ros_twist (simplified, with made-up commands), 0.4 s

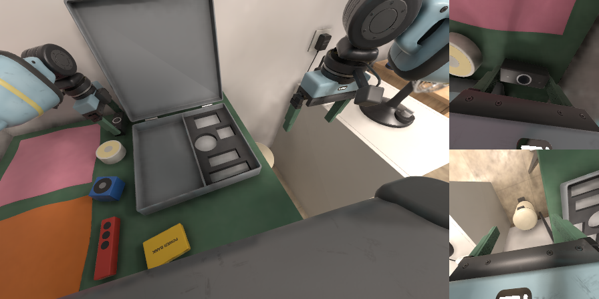R 431 -298 144, 0 0 -100, 0 100 0, 110. L 698 237 30, -1 -21 -98, 100 -3 0, 89. Base. Camera 214 -19 419, 56 -15 -81, -27 -96 0

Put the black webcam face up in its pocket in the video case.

right_twist: {linear: {x: 0.000, y: 0.000, z: 0.000}, angular: {x: 0.00, y: 0.00, z: 0.00}}
right_gripper: {position: 0.110}
left_twist: {linear: {x: -0.003, y: 0.000, z: 0.051}, angular: {x: 0.00, y: 0.00, z: 0.00}}
left_gripper: {position: 0.083}
cmd_vel: {linear: {x: 0.000, y: 0.000}, angular: {z: 0.000}}
